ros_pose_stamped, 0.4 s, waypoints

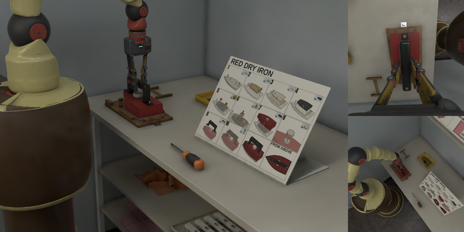R 452 -6 119, 0 0 -100, -98 20 0, 26. Base. Camera -667 -1412 701, 63 68 -37, 74 -68 1
pose: {position: {x: 0.4516, y: -0.0060, z: 0.1190}, orientation: {x: 0.634, y: -0.773, z: 0.001, w: 0.002}}
gripper: {position: 0.0264}
base: {forward: 0.0000, left: 0.0000, turn_left: 0.000}

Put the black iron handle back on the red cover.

pose: {position: {x: 0.4513, y: -0.0063, z: 0.1189}, orientation: {x: 0.634, y: -0.773, z: 0.001, w: -0.002}}
gripper: {position: 0.0436}
base: {forward: -0.0001, left: 0.0001, turn_left: 0.000}
